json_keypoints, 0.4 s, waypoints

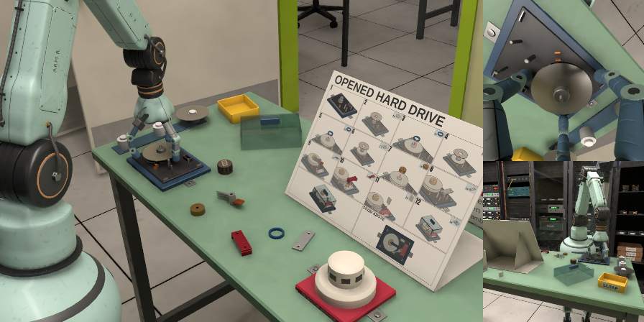R 377 64 40, 0 0 -100, 21 98 0, 101, tips 0 -59 147, 50 29 147, -50 29 146. Base. Camera -558 -813 748, 71 48 -51, 53 -85 -6
{"arm": {"points": [377.1, 64.6, 159.8, 364.5, 5.2, 40.0, 390.3, 123.1, 39.6], "thumb": [0.0, -59.1, 146.6], "index": [50.2, 28.6, 146.9], "middle": [-50.5, 29.1, 146.5]}, "base": [0.0, 0.0, 0.000]}

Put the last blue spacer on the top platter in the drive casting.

{"arm": {"points": [376.9, 64.6, 194.2, 364.3, 5.1, 74.4, 390.1, 123.1, 74.0], "thumb": [0.0, -58.5, 146.6], "index": [50.9, 29.1, 146.8], "middle": [-51.4, 29.5, 146.4]}}
